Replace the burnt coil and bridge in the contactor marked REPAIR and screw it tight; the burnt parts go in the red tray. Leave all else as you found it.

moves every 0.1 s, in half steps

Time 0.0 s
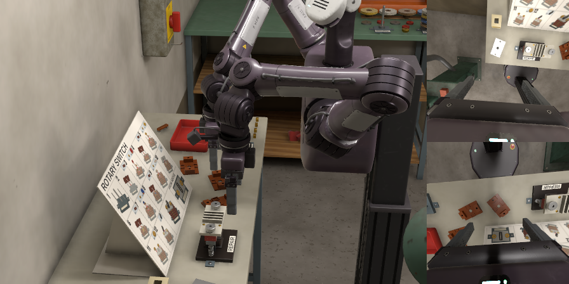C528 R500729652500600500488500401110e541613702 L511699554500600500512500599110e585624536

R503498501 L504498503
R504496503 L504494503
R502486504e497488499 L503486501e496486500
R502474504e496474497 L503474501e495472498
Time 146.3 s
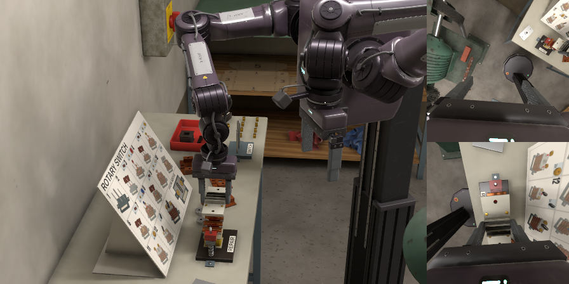C528 R499737606500600500401500512055e486641675 L551659522500600500472500596110e627583534

R489514440
R494516472
R497514495
R500508504
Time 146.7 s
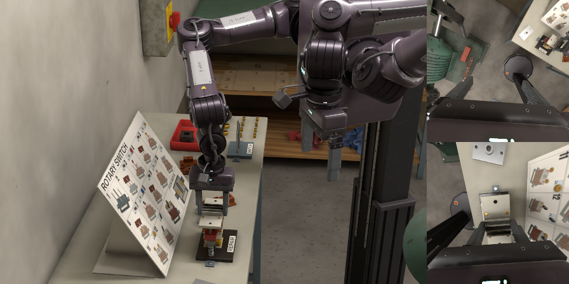C528 R498741599500600500401500512055e488643667 L551659522500600500472500596110e627583534

hold
hold
hold
hold
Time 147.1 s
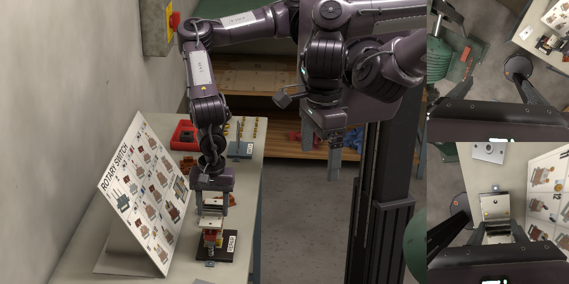C528 R498741600500600500401500512055e488643667 L551659522500600500472500596110e627583534

hold
hold
R503498505
hold
R502498504
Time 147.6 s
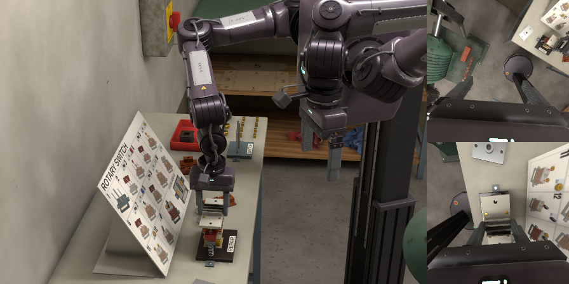C528 R498741600500600500401500512055e488643667 L551659522500600500472500596110e627583534

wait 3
R502500504
R502504504
R501508502
R501508502
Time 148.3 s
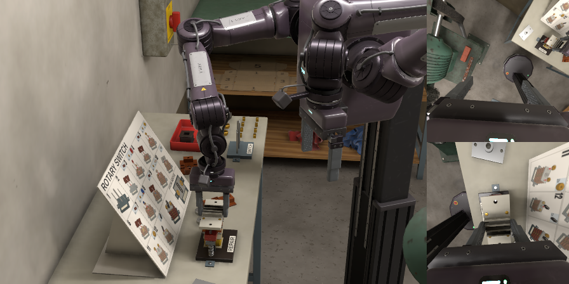C528 R498742600500600500401500513055e488644667 L551659522500600500472500596110e627583534

R504510503
hold
R501500502
hold
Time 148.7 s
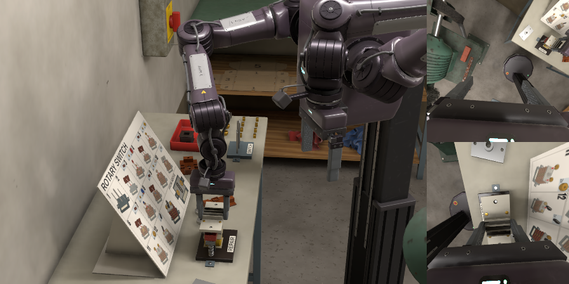C528 R498744600500600500401500512055e488645667 L551659522500600500472500596110e627583534

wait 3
R501500502
R501502502
R502504504
R502504504
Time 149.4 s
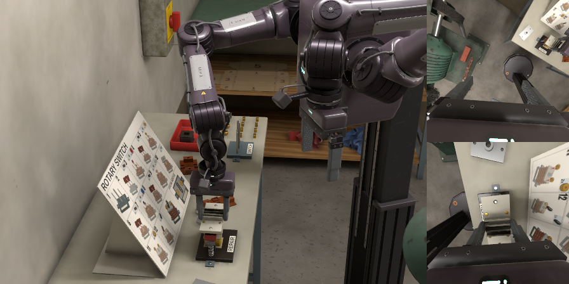C528 R498745600500600500401500512055e488645667 L551659522500600500472500596110e627583534

R500506504
R502510504
R501508502
R501504502
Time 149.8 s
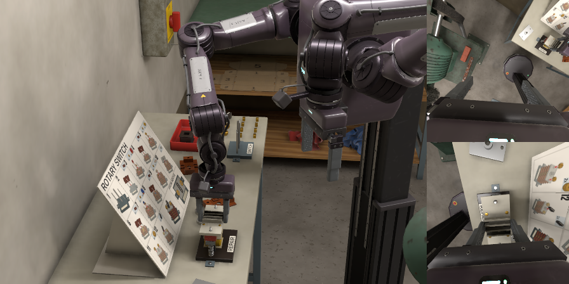C528 R498747600500600500401500512055e488646666 L551659522500600500472500596110e627583534

hold
hold
R502500504500500500515
hold
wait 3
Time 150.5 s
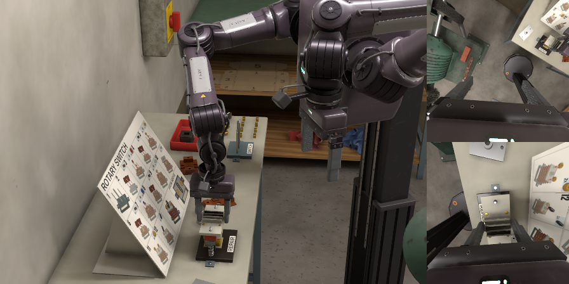C528 R498747600500600500401500512068e488646666 L551659522500600500472500596110e627583534

hold
hold
R501480502
R501458502
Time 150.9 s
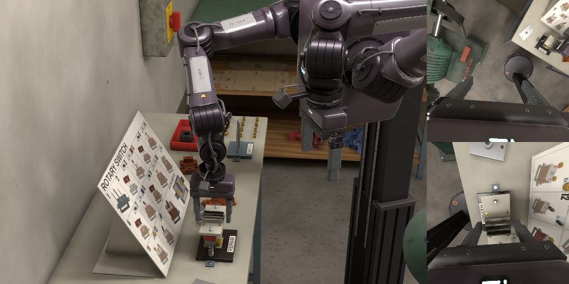C528 R498745600500600500401500512070e488646667 L551659522500600500472500596110e627583534

R496450518500486500500
R490456537500468500500
R479474563500444500500
R472494588500422500500
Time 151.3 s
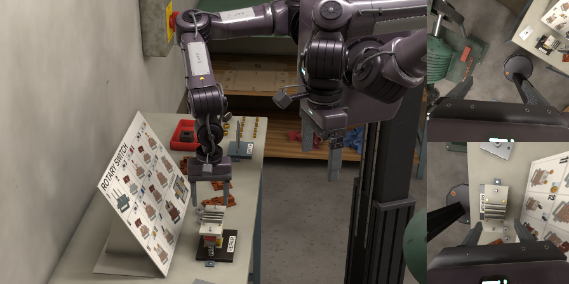C528 R495737607500600500401500488070e486638675 L551659522500600500472500596110e627583534

R469520591500418500500
R472548583500426500500
R481570562500442500500
R488582538500462500500e501526506
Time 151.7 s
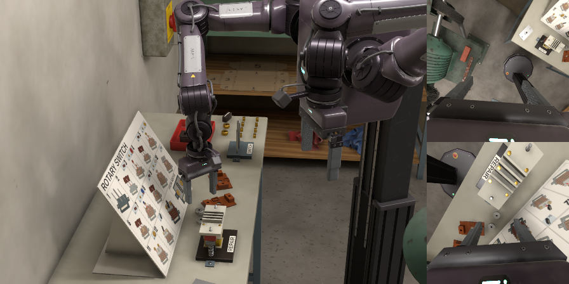C528 R489746625500600500421500438070e485637687 L551659522500600500472500596110e627583534

R494570519500480500500
R498546508
R502524504
R502508504
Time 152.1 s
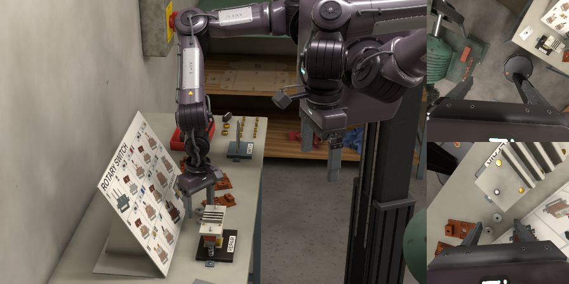C528 R488758627500600500427500431070e486642686 L551659521500600500472500596110e627583534

hold
hold
hold
hold
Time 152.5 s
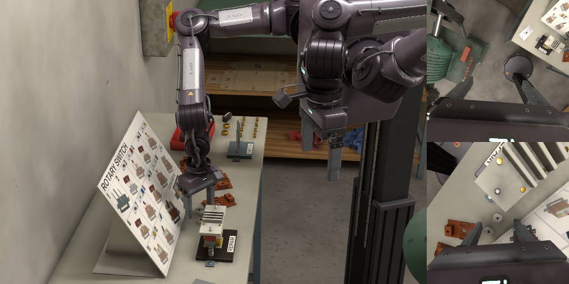C528 R488758627500600500427500432070e486643686 L551659522500600500472500596110e627583534

R504518500500500500470
R507538501
R505540502
R503532501
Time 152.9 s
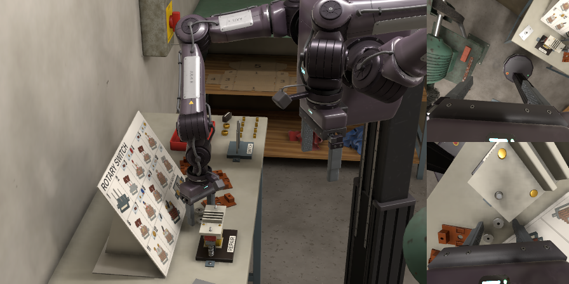C528 R489765627500600500427500432056e486647684 L551659522500600500472500596110e627583534

R501518502
hold
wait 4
R501498502500500500460
hold
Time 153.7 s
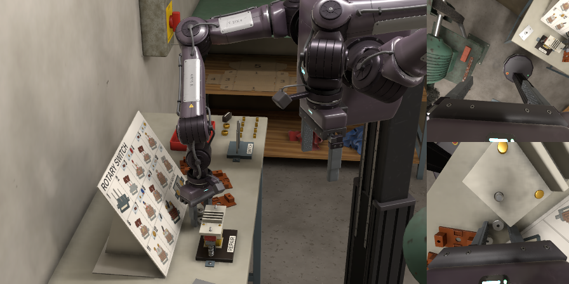C528 R489767627500600500427500432040e486648683 L551659522500600500472500596110e627583534

hold
hold
hold
hold
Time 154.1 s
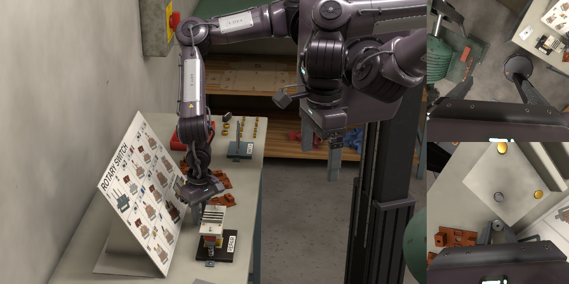C528 R489767627500600500427500432024e486648683 L551659522500600500472500596110e627583534

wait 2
R502496504
R502488504
R503464501500502500500
R504428498500506500500
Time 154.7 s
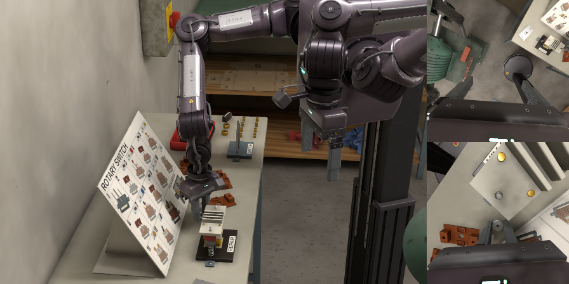C528 R489761627500600500426500432024e486646684 L551659522500600500472500596110e627583534

R510402490500520500500
R520388478500542500500
R530400466500568500500
R539428454500590500500
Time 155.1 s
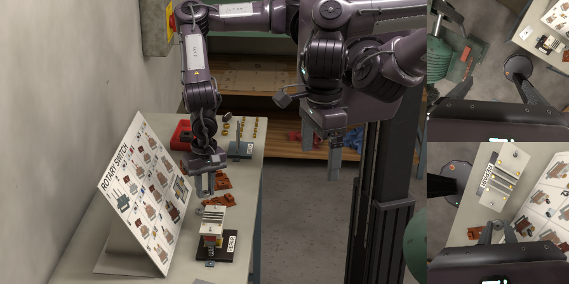C528 R493739621500600500406499466024e485637687 L551659522500600500472500596110e627583534

R540466452502592499500
R533500460502576499500
R521518475500550500500
R510520493e501510486
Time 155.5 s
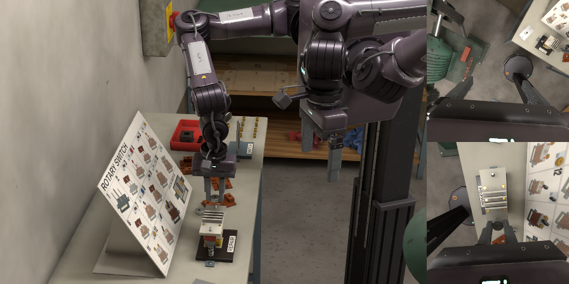C528 R499739613500600501401500514024e486641679 L551659521500600500472500596110e627583534

R504514503498504501500
hold
hold
hold
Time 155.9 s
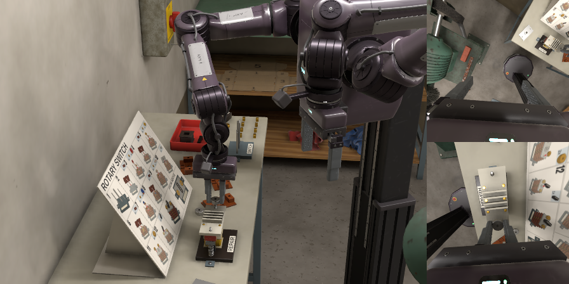C528 R499740613500600500401500514024e486642679 L551659522500600500472500596110e627583534

hold
R501500502
hold
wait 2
R502500504
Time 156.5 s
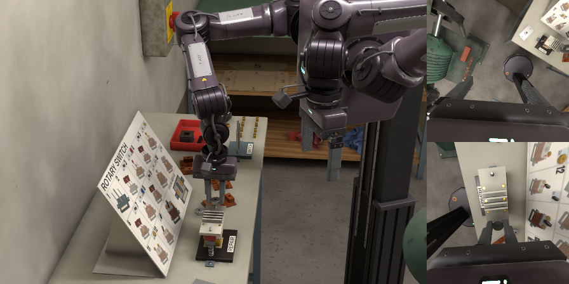C528 R499741613500600500401500514024e486642679 L551659522500600500472500596110e627583534

R502502504
R502504504
R501504502
R501504502
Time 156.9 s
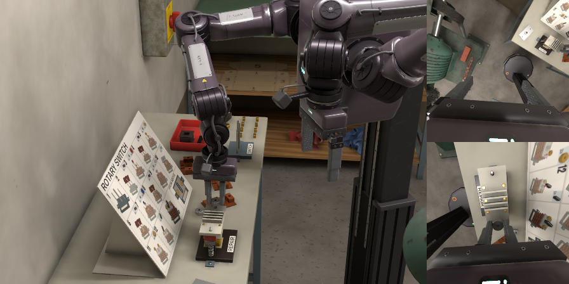C528 R499742613500600500401500514024e486642678 L551659522500600500472500596110e627583534

R502508504
R502510504
R501506502
hold
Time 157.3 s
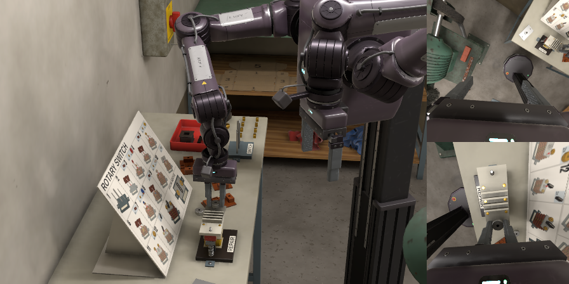C528 R499743613500600500401500514024e486643678 L551659522500600500472500596110e627583534

hold
hold
R501502502499548498500
R501504502499598498500
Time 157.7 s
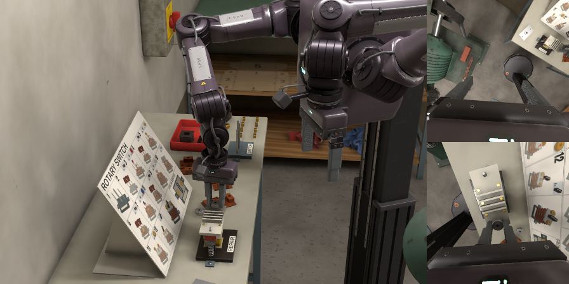C528 R499743613500600500407500538024e486644679 L551659522500600500472500596110e627583534

R501502502498614501500e503522505
R501502502501614502500e501506497
R501502502500616500500e501502497
R501502502500608500500e501502497
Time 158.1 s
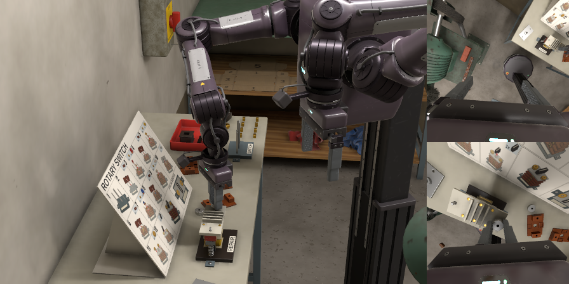C528 R500743613500600500468500595023e486647680 L551659522500600500472500596110e627583534

R501502502500568500500
hold
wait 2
R501498502
hold
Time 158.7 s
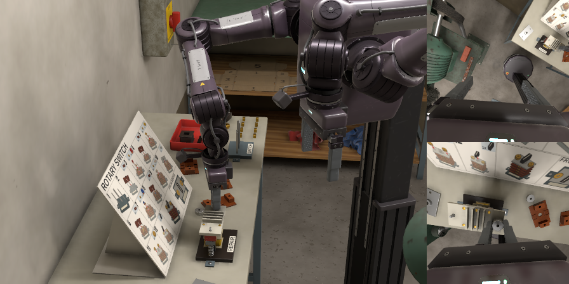C528 R500743613500600500487500599023e486647680 L551659522500600500472500596110e627583534

hold
hold
R501498502500500500511
hold
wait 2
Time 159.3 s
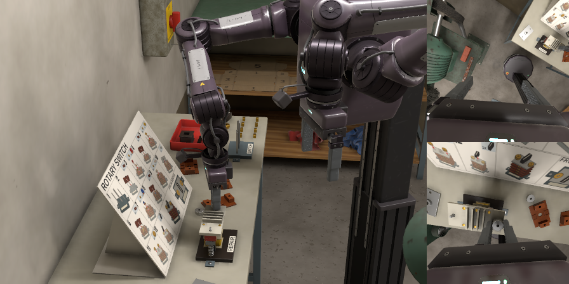C528 R499743613500600500487500599032e486647680 L551659522500600500472500596110e627583534

hold
R502500504
R501500506
R500502513
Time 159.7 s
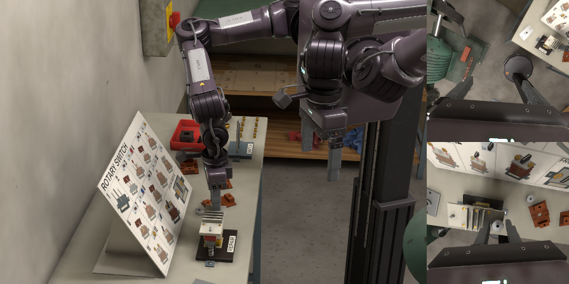C528 R499743613500600500487500599034e486647680 L551659522500600500472500596110e627583534

R494504514
R481502508
R473500505
R474500511501502502500
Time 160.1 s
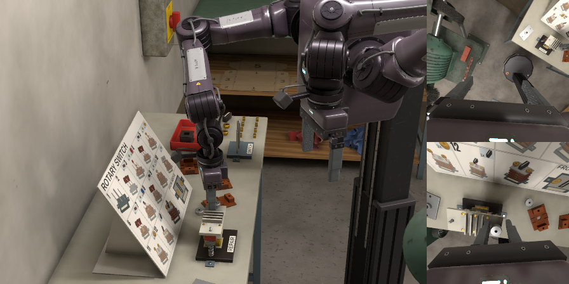C528 R496744614500600500487500599035e486647682 L552659521500600500472500596110e627583534

R483500523
R489500535
R498498542
R509498534
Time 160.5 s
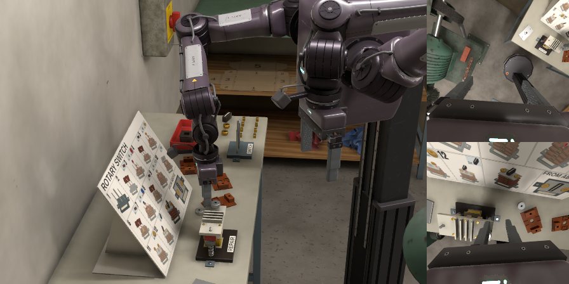C528 R493744620500600500488500599034e486646687 L551659522500600500472500596110e627583534

R522498520
R544500510
R555500505
R543498495
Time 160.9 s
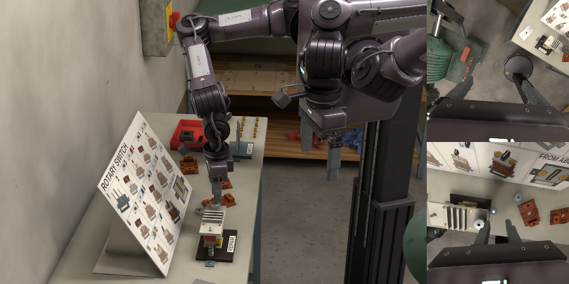C528 R501744623499600500488500599034e486647689 L551659522500600500472500596110e627583534

R526498484
R514498470
R504498464
R495498469
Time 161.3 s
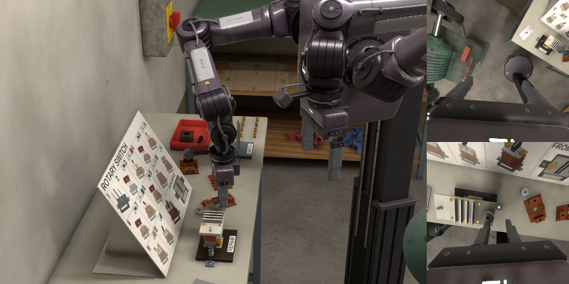C528 R504744617500600501487499599034e486648684 L552659522500600500472500596110e627583534

R477498478
R452498487
R443498499
R458498511
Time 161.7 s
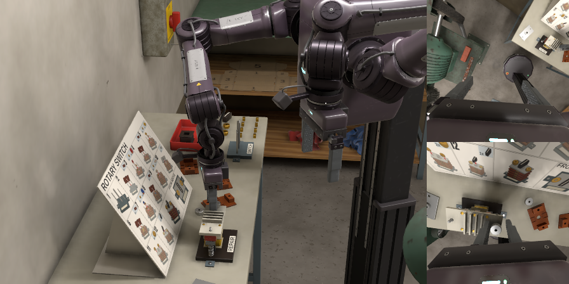C528 R496744614500600500487500599035e486648682 L551659521500600500472500596110e627583534

R477498521
R489498535
R499500541e499490528
R508500532
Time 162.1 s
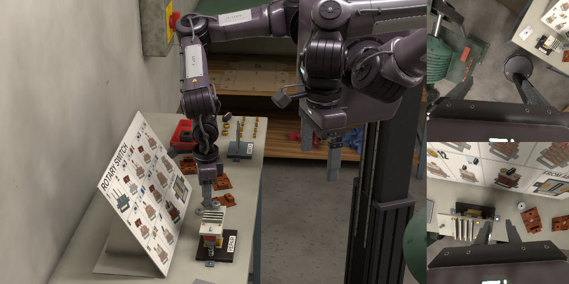C528 R493744620500600500488500599034e486646687 L551659522500600500472500596110e627583534

R521498518
R542498511
R555498505
R543498495
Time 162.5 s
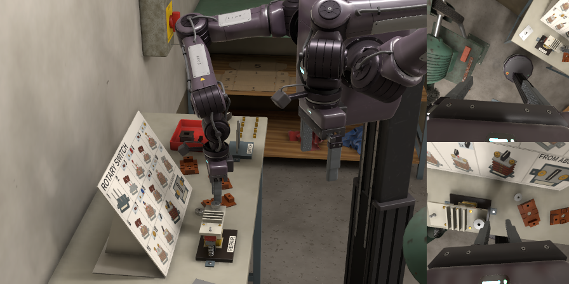C528 R501744623499600501488499599034e486647689 L551659522500600500472500596110e627583534

R526498484
R514498467
R504498461
R493498470
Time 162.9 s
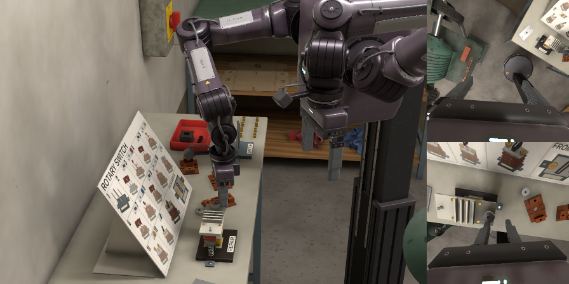C528 R504744617500600501487499599034e486648683 L552659522500600500472500596110e627583534

R478498480
R453498489
R443498499
R457498509
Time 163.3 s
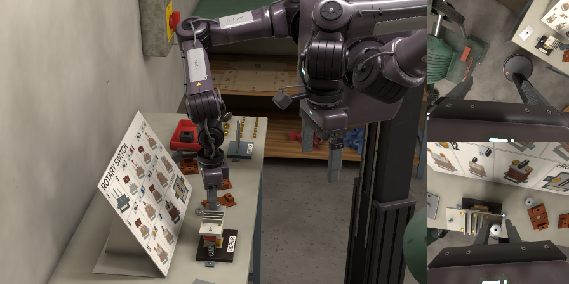C528 R496744614500600500487500599035e486647682 L551659521500600500472500596110e627583534

R477500521
R489500535
R499498541
R508498532
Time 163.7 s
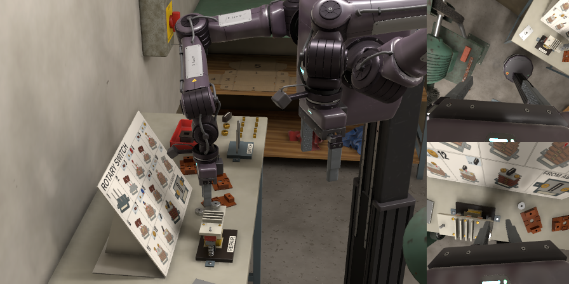C528 R493744620500600500488500599034e486647687 L551659522500600500472500596110e627583534

R520498521
R543500513
R556500507
R544498497
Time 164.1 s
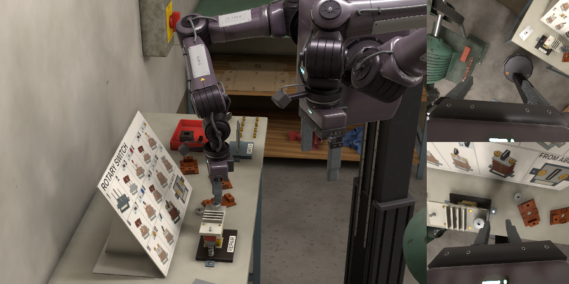C528 R502744623500600500488500599034e487648689 L551659522500600500472500596110e627583534

R526498484
R514498470e498498467
R504498464
R494500472
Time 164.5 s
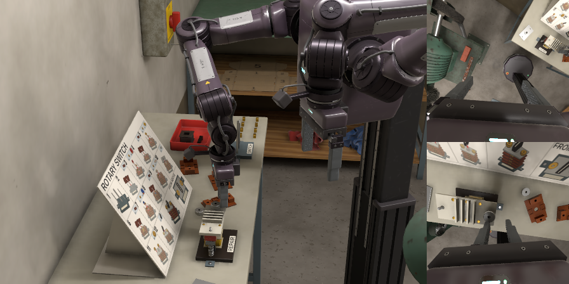C528 R504744616500600500487500599034e486648683 L551659522500600500472500596110e627583534

R484500479
R474502485
R471502488498486501500
R485500497500450500500
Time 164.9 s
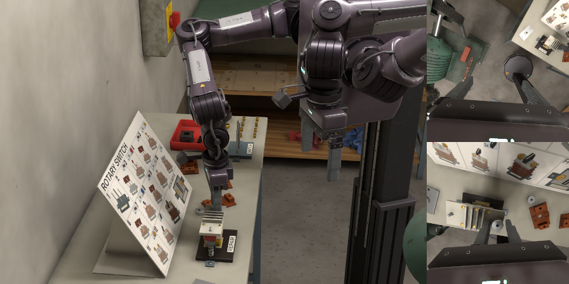C528 R499744613500600500478500598034e486648680 L551659522500600500472500596110e627583534

R496500502500420500500
R504498503500410500500
R503498501498408501500
R502498504498408501500e498470488
